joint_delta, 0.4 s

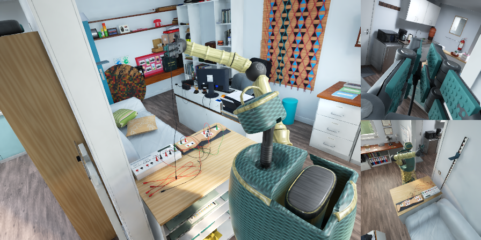R joints 143 29 67 70 42 -83 110, 600 6 1772, -54 84 6, 84 54 0, 11. Torso joints 651. Base. Camera -257 654 1954, 69 -54 -48, -66 -74 -13

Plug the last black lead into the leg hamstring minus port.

R501480508471515501515489 B500500500
